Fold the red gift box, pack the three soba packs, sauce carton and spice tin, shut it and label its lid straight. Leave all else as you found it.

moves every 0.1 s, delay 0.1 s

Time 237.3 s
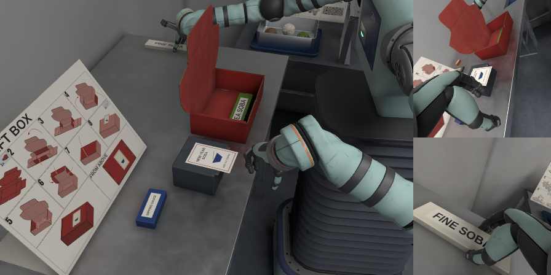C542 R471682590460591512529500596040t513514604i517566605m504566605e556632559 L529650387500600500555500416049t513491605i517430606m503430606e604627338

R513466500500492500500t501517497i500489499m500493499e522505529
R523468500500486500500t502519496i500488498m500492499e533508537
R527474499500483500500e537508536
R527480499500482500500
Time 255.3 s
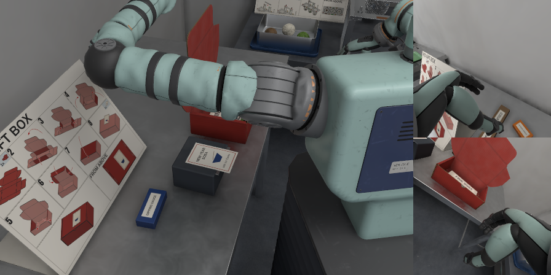C542 R600645480500600500416500555049t513509605i517570605m503570605e690622455 L432627480459583539568500573065t513499605i517422606m503422606e455597409

L494535505495494494500
L494534501496491494500
L494532497497489495500
L494530494497487495500
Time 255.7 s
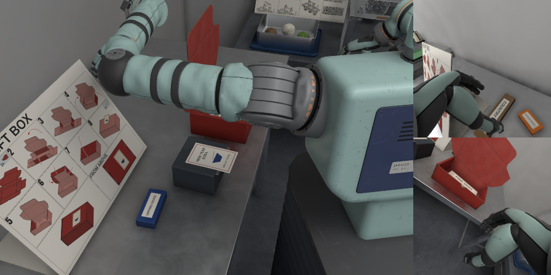C542 R600645480500600500416500555049t513509605i517570605m503570605e690622455 L429644481464589528559499581065t513499605i517422606m503422606e458605415

L494529492497486495500
L495529492497486495500
L495529492498486495500
L494529492498486495500
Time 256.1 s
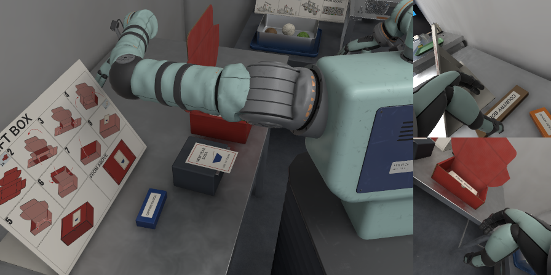C542 R600645480500600500416500555049t513509605i517570605m503570605e690622455 L426658478467593516541499591065t513499605i517422606m503422606e463611421

L494526492497487495500
L497515495499492497500
L500503498
hold
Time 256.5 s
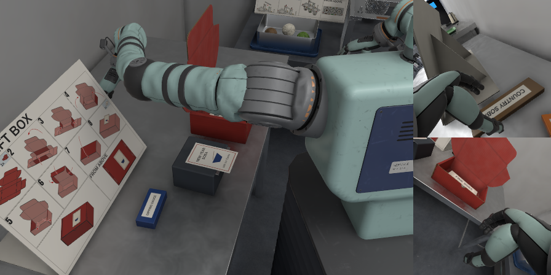C542 R600645480500600500416500555049t513509605i517570605m503570605e690622455 L424668476471595508526500597065t513499605i517422606m503422606e466615426

hold
hold
L503512493
L505525487
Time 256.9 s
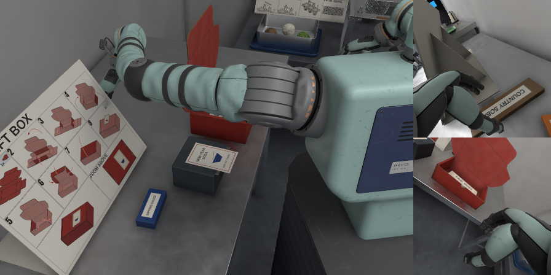C542 R600645480500600500416500555049t513509605i517570605m503570605e690621455 L424669476470595509526499596065t513499605i517422606m503422606e466616425

L505526488
L503523491
L502521495
L502517498
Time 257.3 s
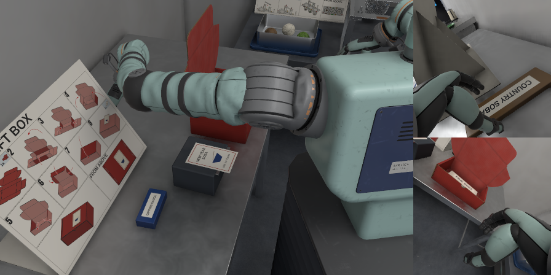C542 R600645480500600500416500555049t513509605i517570605m503570605e690622455 L426681471470595509526500596065t513499605i517422606m503422606e467622422

L502509499500501500500
hold
L501499499500500500500
L500499499
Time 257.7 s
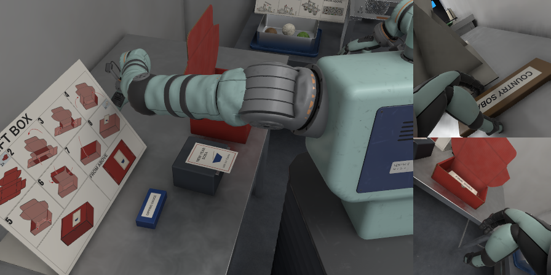C542 R600645480500600500416500555049t513509605i517570605m503570605e690622455 L426685471470595508527500596065t513499605i517422606m503422605e468623423

Lm500499500
Lt500498500i500501500m500502500
Lt500496500i500503500m500505500
hold
Lt500496500i500503500m500505500
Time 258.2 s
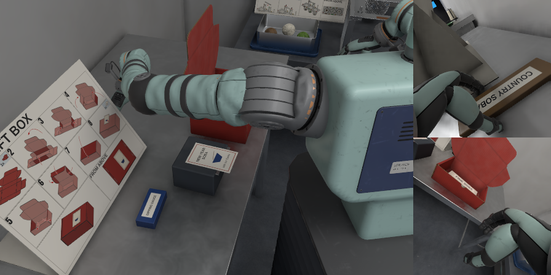C542 R600645480500600500416500555049t513509605i517570605m503570605e690622455 L426685471470595508527500596061t513497605i517423606m503424605e468623423

Lt500496500i500503500m500505500
Li500503500m500505500
Lt500496500i500503500m500505500
Lt500496500i500503500m500505500
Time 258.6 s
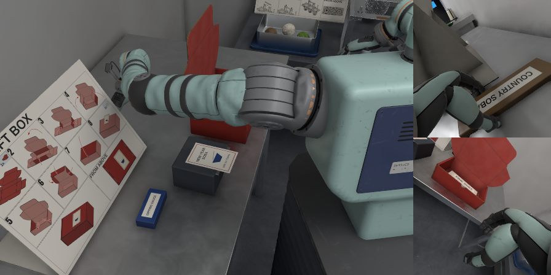C542 R600645480500600500416500555049t513509605i517570605m503570605e690622455 L426685471470595508527500596052t513493605i517427606m504428605e468623423

Li500503500m500505500
Lt500496500i500504500m500505500
Lt500496500m500505501
Lt500496500i500504500m500505501
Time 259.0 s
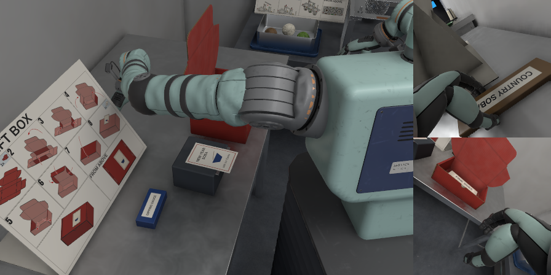C542 R600645480500600500416500555049t513509605i517570605m503570605e690622455 L426685471470595508527500596044t513489605i517432606m504433605e468623423

Lt500501500i500505500m499500500
Li501505500
Lt500497499i500502499m500502499
Lt501488498i500505499m500505499
Lt501481497i500509498m500507499
Lt501480497i500512498m500507499
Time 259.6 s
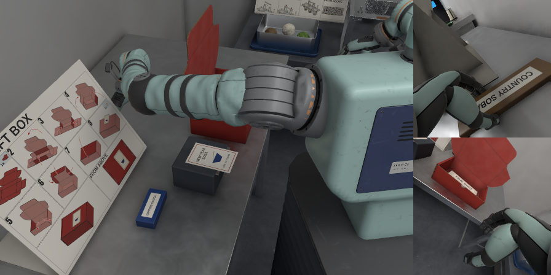C542 R600645480500600500416500555049t513509605i517570605m503570605e690622455 L426685471470595508527500596041t513488604i518435605m503434605e468623423

Li500513498m500508499
Lm500509499
Lt501484497i499511498m500508499
Lt501485498i499509499m500506499
Lt501483497i499510498m500507499
L501496499t501486498i500508499m500506499
L501486500t501484498i500510499
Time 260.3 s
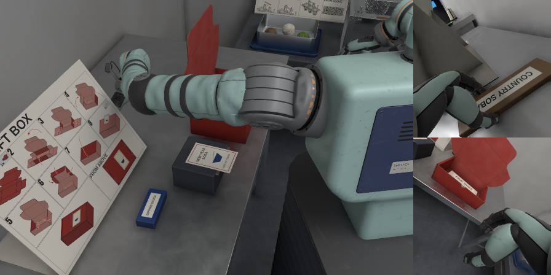C542 R600645480500600500416500555049t513509605i517570605m503570605e690622455 L426684471470595508527500596040t513488605i517435605m503435605e468623423

L501473501501501501500t501486498i500508499
L502465508502504503500
L502462515503508506500t501485498i500509499
L502461520504510508500t501483497i500511498m500507499
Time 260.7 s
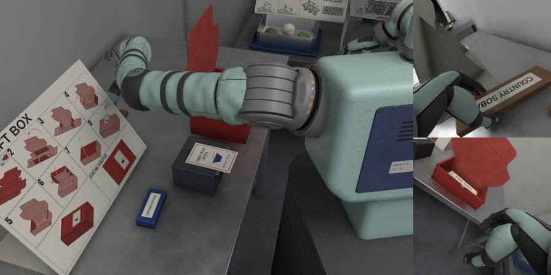C542 R600645480500600500416500555049t513509605i517570605m503570605e690621455 L426671475467593513533499594040t513488605i518435606m503435605e464617421

L502461523504511509500t501481496
L501461525504512509500t501480496i499512497m501508498
L502461525504513509500
L502462524505512509500
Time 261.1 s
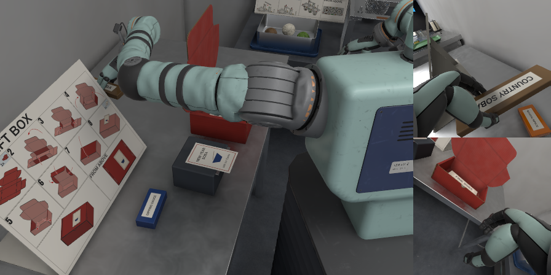C542 R600645480500600500416500555049t513509605i517570605m503570605e690622455 L426655487458587525550499587040t513488605i517435605m504435605e464611423

L502464522505511509500
L501477513503507506500
L501491504
hold
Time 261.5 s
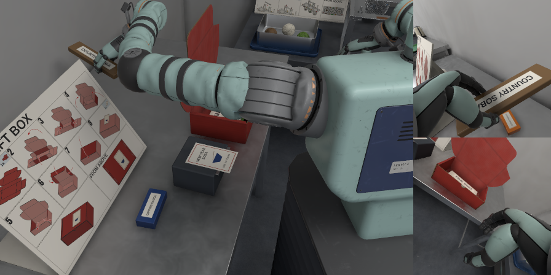C542 R600645480500600500416500555049t513509605i517570605m503570605e690622455 L426645494454583533559500581040t513488605i517436605m504435605e464609425

hold
L513480496504507503500
L524460494507513506500
L528453493508515507500
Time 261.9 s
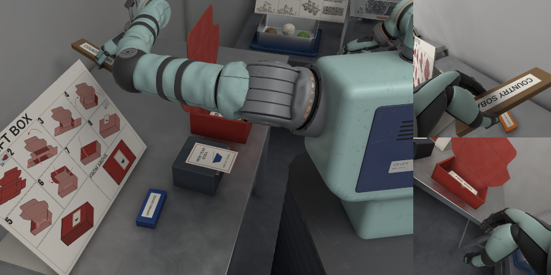C542 R600645480500600500416500555049t513509605i517570605m503570605e690621455 L431637494454578542567499575040t513488605i517436605m504435605e460605419

L528453494508515506500
L528453495508515506500
L528454496508515506500
L528454496508516506500
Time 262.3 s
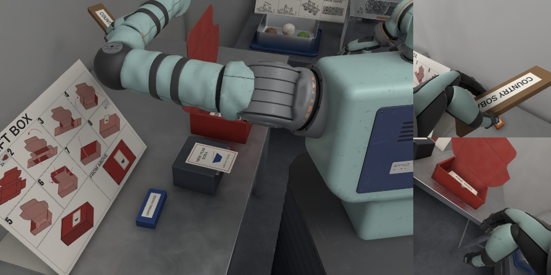C542 R600645480500600500416500555049t513509605i517570605m503570605e690622455 L443617492459568561582498557040t513488605i517436605m504435605e456596410

L529455496508516506500
L533459496507516505500
L539465497505517503500
L546475499501518502500
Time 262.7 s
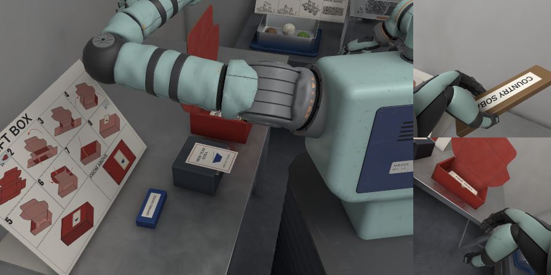C542 R600645480500600500416500555049t513509605i517570605m503570605e690622455 L457600491472558576594500535040t513488605i517436605m504435605e455589405

L551483501499517501500e503502512
L553488502497517500500
L553489502497517499500
L553489501497517499500
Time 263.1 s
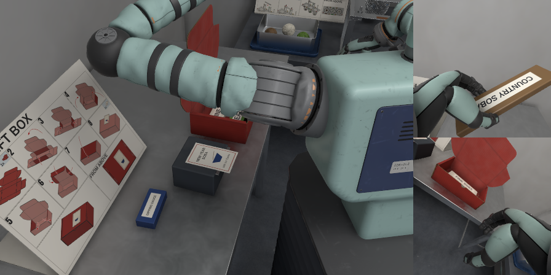C542 R600645480500600500416500555049t513509605i517570605m503570605e690621454 L480595493491561579599501511040t512488605i517436605m504435605e457589411

L553489501497517500500
L553491501496517500500
L552494501495517500500
L544506498491515500500
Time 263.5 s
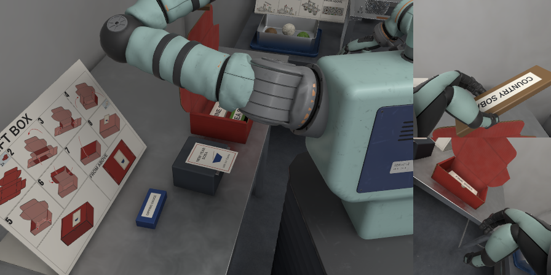C542 R600645480500600500416500555049t513509605i517570605m503570605e690621454 L503592494510566575599501486040t512488605i517436605m504435605e462587422

L534520495487511502500
L523531492485507503500
L514537491483505504500
L509540490482504504500e507511511
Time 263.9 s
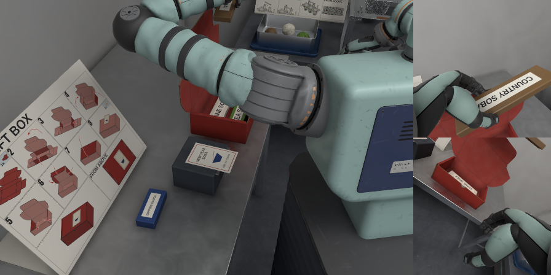C542 R600645480500600500416500555049t513509605i517570605m503570605e690621454 L514606491514581557596501474040t512488605i517436605m504435605e465587428

L508541490483503504500e505513510
L508542490486503504500
L508541489490502503500
L508539488
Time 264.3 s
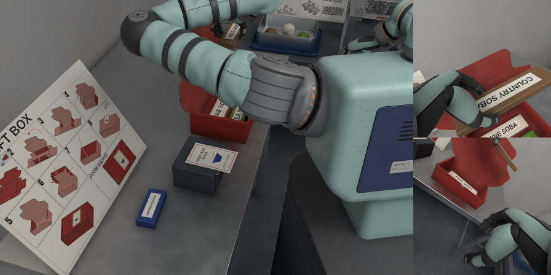C542 R600645480500600500416500555049t513509605i517570605m503570605e690621455 L517625486511592538595501470040t513488605i517436605m504435605e468593432

L506537487
L505537487501500499500
L505537487502500499500e501534497
L506536488503499499500e502532497
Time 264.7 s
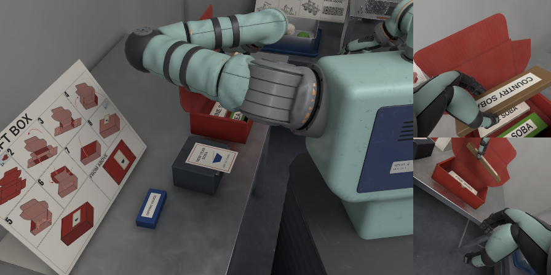C542 R600645480500600500416500555049t513509605i517570605m503570605e690622455 L519643481512592538595500470040t513488605i517436605m504435605e468605431

L506536488504499499500e502523497
L506536487504500499500
L505534487503500499500
L503520492
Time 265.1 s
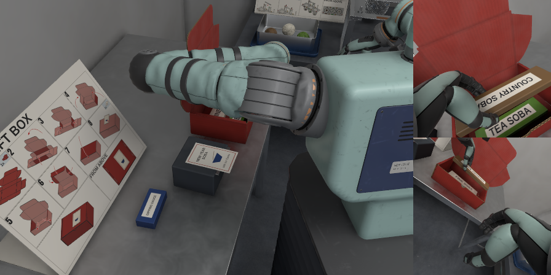C542 R600645480500600500416500555049t513509605i517570605m503570605e690622455 L522659476513589543596500470040t513488605i517436605m504435605e469616429

L501505497
hold
hold
L499509500
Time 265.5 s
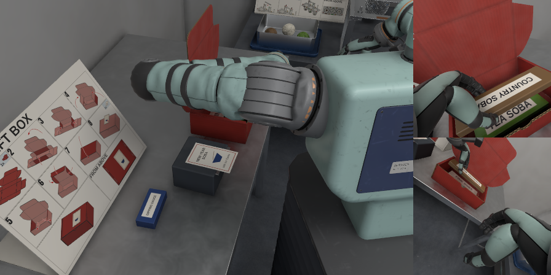C542 R600645480500600500416500555049t513509605i517570605m503570605e690622455 L522661476513589543596500471040t513488605i517436605m504435605e469617429

L498520500
L498524499t502480496i501512498m499507499
L499524499
L500522499501501499500
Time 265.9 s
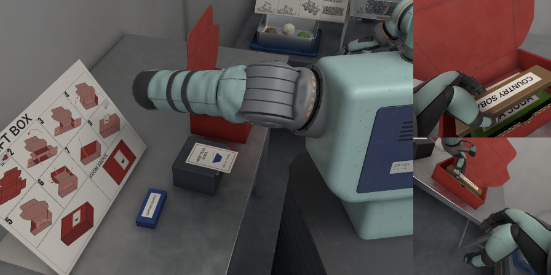C542 R600645480500600500416500555049t513509605i517570605m503570605e690622455 L521672476513589543596500471040t513488605i518435605m503435605e470624426

L501518499
L500514498500500500500
L500509498
L500504499
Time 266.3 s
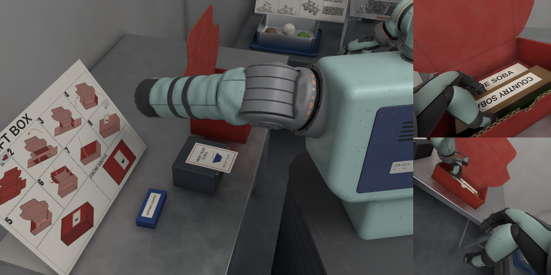C542 R600645480500600500416500555049t513509605i517570605m503570605e690622455 L521679476514589543595500470040t513488605i518435605m503435605e470627425

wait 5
L500498499
hold
hold
Lt502485498i499509499m501506499
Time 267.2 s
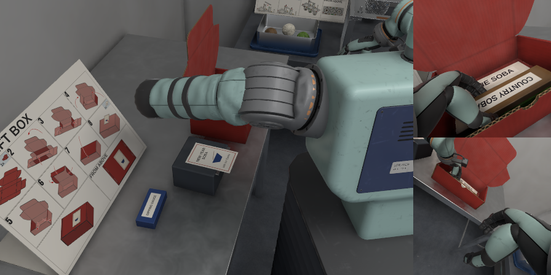C542 R600645480500600500416500555049t513509605i517570605m503570605e690622455 L521679476514589543595500470040t513488605i518435605m503435605e470627425

Lt501495500i500503500m500502500
Lt500501500i500499500m500499500
hold
Lt500501500i500498500m500498500
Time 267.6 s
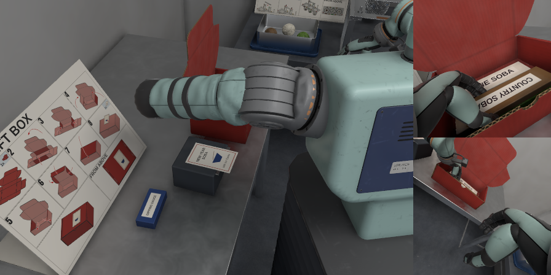C542 R600645480500600500416500555049t513509605i517570605m503570605e690622455 L521679476514589543595500470043t513489605i518434605m503434606e470627425

Lt500502500i500498500m500497500
Lt500503500i500497500m500497500
hold
Lt500501500
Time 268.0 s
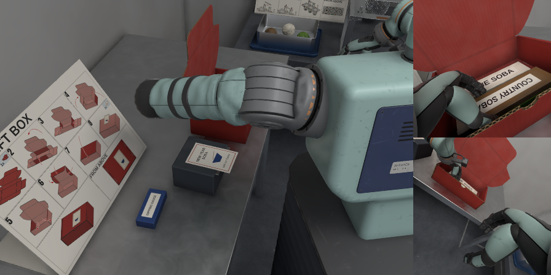C542 R600645480500600500416500555049t513509605i517570605m503570605e690622455 L521679476514589543595500470049t513492605i518431605m503431606e470627425

hold
Lt500499500
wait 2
L500487499
L500475500e497492502
L499467505e497487504
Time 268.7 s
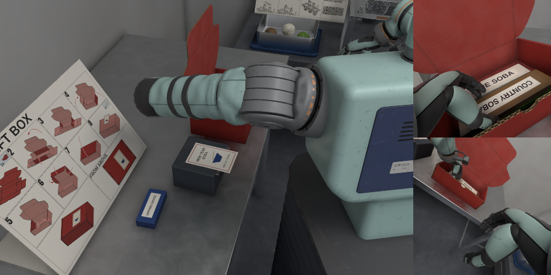C542 R600645480500600500416500555049t513509605i517570605m503570605e690622455 L521674476514589543595500470048t513492605i518431605m503430606e470625425

L498463509
L497462511
L496460513500499500500
L493452515497495496500
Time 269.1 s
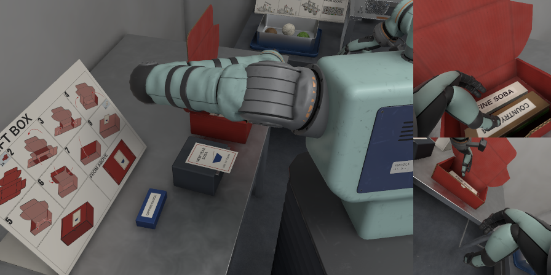C542 R600645480500600500416500555049t513509605i517570605m503570605e690622455 L520658481514589543596500471048t513492605i518431605m503430606e468615428

L489444516496491492500
L493440514500487488500
L499442510506484484500
L503448507511482483500
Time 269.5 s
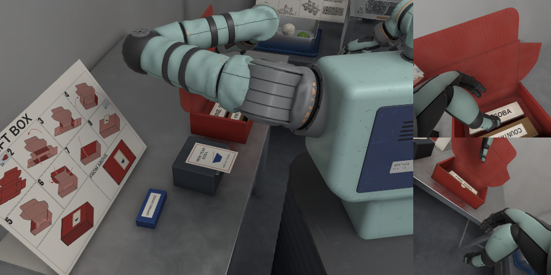C542 R600645480500600500416500555049t513509605i517570605m503570605e690621455 L517633488521585548598482489048t513492605i518431605m503430606e466597430

L504455505513482484500
L504461503514482484500
L504464503515481484500
L503468502515481484500
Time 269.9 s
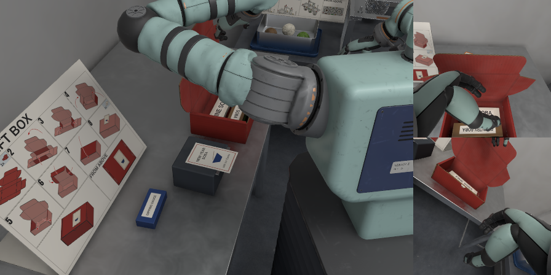C542 R600645480500600500416500555049t513509605i517570605m503570605e690622455 L519615491524567571590458509048t513492605i518431605m503430606e467586430

L502471501514481483500e501489499
L501473500514482483500e500491498
L499475501513482483500e500492498
L498478501513481482500
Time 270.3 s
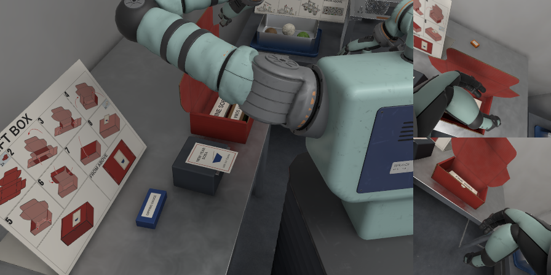C542 R600646480500600500416500555049t513509605i517570605m503570605e690622455 L519603492515545588572434521048t513492605i518431605m503430606e467581428

L497479501513481482500
L495482501512482482500
L494483502511482482500
L493485503511482481500
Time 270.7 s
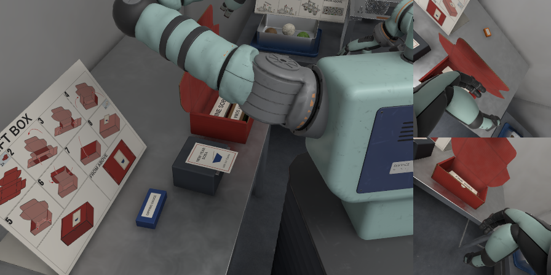C542 R600645480500600500416500555049t513509605i517570605m503570605e690622455 L516594494498526597543413524048t513492605i518431605m503430606e466578427

L491487504511481481500
L489489505511481481500
L488491505510482481500
L486493506510482481500
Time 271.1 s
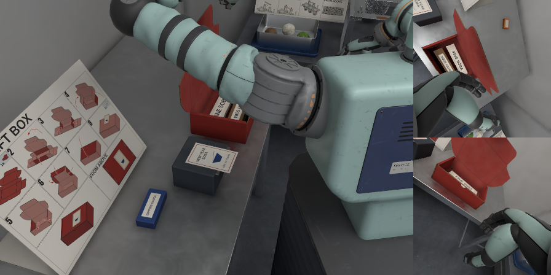C542 R600645480500600500416500555049t513509605i517570605m503570605e690622455 L511590496476514596510402516048t513492605i518431605m503430606e465577425

L483495508510481481500
L481497509509481481500
L479499509509481481500
L476501510509480481500
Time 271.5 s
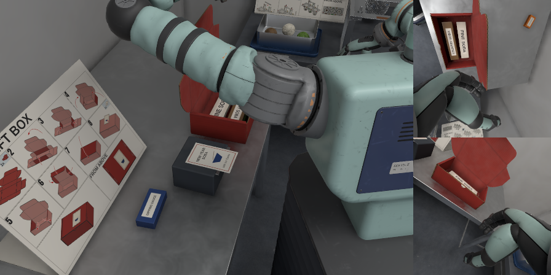C542 R600645480500600500416500555049t513509605i517570605m503570605e690622455 L501589500452511587478402500048t513492605i518431605m503430606e464578422

L474503510509480482500
L472504510509480482500
L469506510509479482500
L467509510510479483500
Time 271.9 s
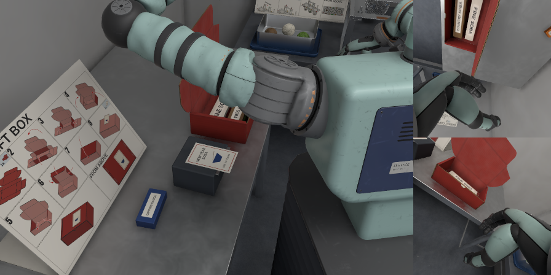C542 R600645480500600500416500555049t513509605i517570605m503570605e690622455 L488591505431517570455414477048t513492605i518431605m503430606e462581420

L465511510510479484500
L461513509510479484500
L459515507510478485500
L457517505510478486500
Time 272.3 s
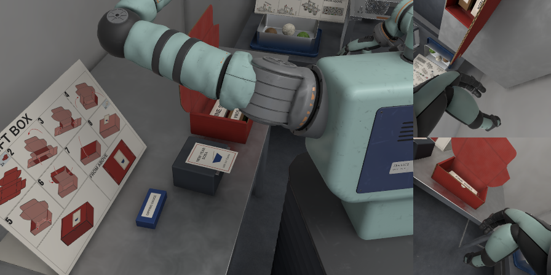C542 R600645480500600500416500555049t513509605i517570605m503570605e690622455 L470598509416527548448432448048t513492605i518431605m503430606e459585417

L456518504511478487500
L455520503511477487500
L454522501511477487500
L454524499512477488500
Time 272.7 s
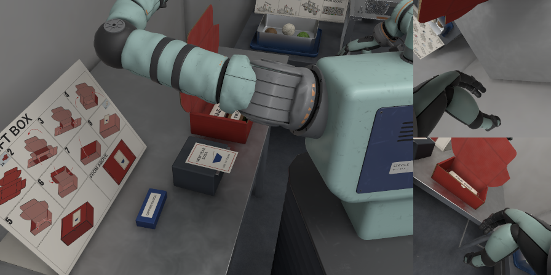C542 R600645480500600500416500555049t513509605i517570605m503570605e690622455 L450608510411540522459452422048t513492605i518431605m503430606e458589415

L454525497513477489500
L456526496513477489500
L459527496514478490500
L462528497515478490500
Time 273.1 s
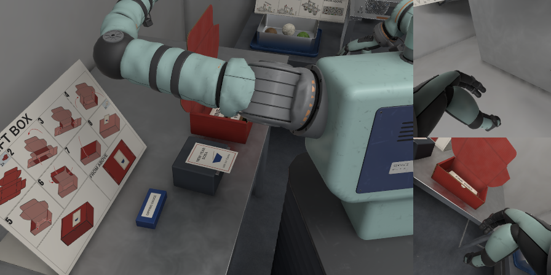C542 R600645480500600500416500555049t513509605i517570605m503570605e690622455 L428622508416554499487478403048t513492605i518431605m503430606e457595413

L465528497515478489500
L469529497516479489500
L473530497517480490500
L476532498517480490500
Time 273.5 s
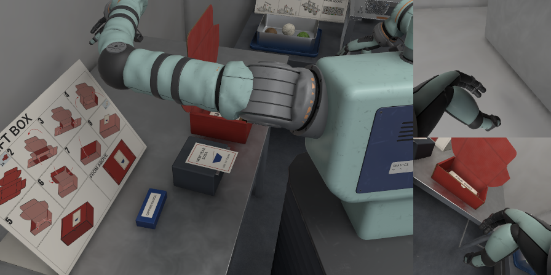C542 R600645480500600500416500555049t513509605i517570605m503570605e690622455 L415635507427568489514499401048t513492605i518431605m503430606e458602415

L479533499517480489500
L482533499518481489500
L486533498518481490500
L496529494514484491500
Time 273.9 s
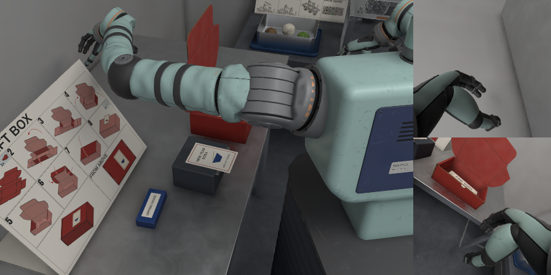C542 R600645480500600500416500555049t513509605i517570605m503570605e690622455 L407650507443582489544519412048t513492605i518431605m503430606e461611419

L506524489510488490500
L511521486508489490500
L511521485507489490500
L510522486507489490500
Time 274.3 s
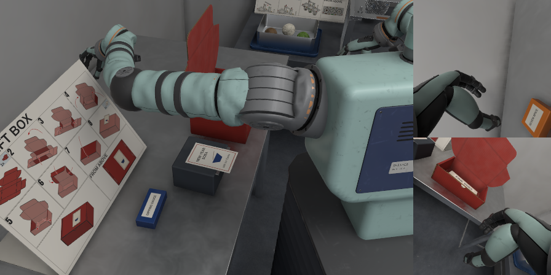C542 R600645480500600500416500555049t513509605i517570605m503570605e690622455 L411662502458590492562522425048t513492605i518431605m503430606e461616415

L510520487506490490500
L507511492504494493500
L503503496
hold
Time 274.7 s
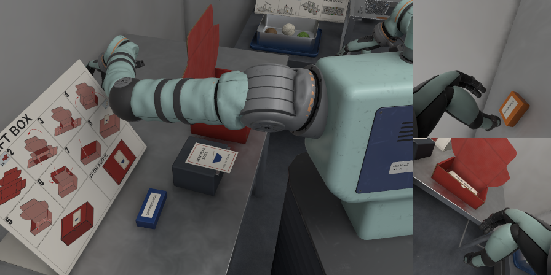C542 R600645480500600500416500555049t513509605i517570605m503570605e690622455 L413668498468595494571520433048t513492605i518431605m503430606e460619412

hold
hold
hold
L501497500
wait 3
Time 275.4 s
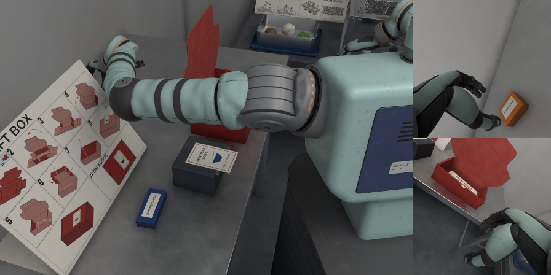C542 R600645480500600500416500555049t513509605i517570605m503570605e690622455 L413668498468595494571520433048t513492605i518431605m503430606e460619413

L500508500498499497500t500505500i500494500m500494500
L498519502495498493500t500506500
L498521503495498493500i500495500
L499518502497498495500
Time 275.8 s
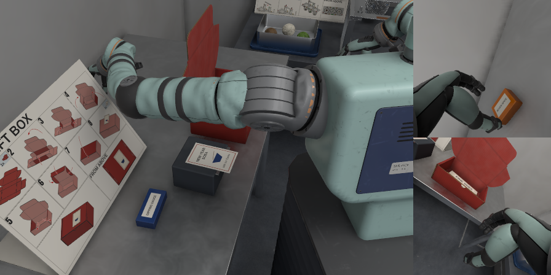C542 R600645480500600500416500555049t513509605i517570605m503570605e690622455 L413675499476596488574511434059t513496605i518425605m503425606e464621419

L500516500498499497500
L501514499
L501512499
L501511499
